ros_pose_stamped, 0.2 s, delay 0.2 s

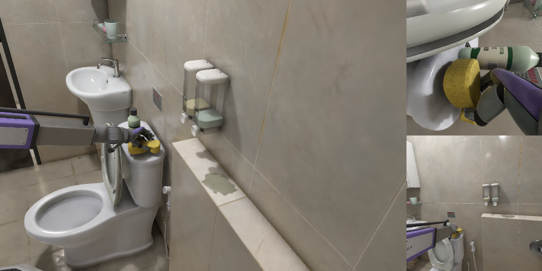R 734 -403 782, 35 -65 -68, 91 41 7, 32, tips 16 24 121, 21 71 122, 4 69 122, -12 70 120, -28 72 108. Camera -317 -949 1613, 81 21 -54, 30 -95 8
pose: {position: {x: 0.7345, y: -0.4029, z: 0.7818}, orientation: {x: 0.509, y: 0.761, z: -0.189, w: 0.354}}
gripper: {position: 0.0316}
thumb: {thumb_x: 0.0163, thumb_y: 0.0237, thumb_z: 0.1206}
index: {index_x: 0.0205, index_y: 0.0711, index_z: 0.1224}
middle: {middle_x: 0.0042, middle_y: 0.0695, middle_z: 0.1222}
ring: {ring_x: -0.0124, ring_y: 0.0703, ring_z: 0.1199}
little: {little_x: -0.0281, little_y: 0.0715, little_z: 0.1079}

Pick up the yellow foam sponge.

pose: {position: {x: 0.7199, y: -0.4287, z: 0.8442}, orientation: {x: 0.510, y: 0.761, z: -0.189, w: 0.354}}
gripper: {position: 0.0137}
thumb: {thumb_x: 0.0163, thumb_y: 0.0310, thumb_z: 0.1200}
index: {index_x: 0.0205, index_y: 0.0638, index_z: 0.1223}
middle: {middle_x: 0.0039, middle_y: 0.0592, middle_z: 0.1220}
ring: {ring_x: -0.0125, ring_y: 0.0613, ring_z: 0.1190}
little: {little_x: -0.0273, little_y: 0.0620, little_z: 0.1078}
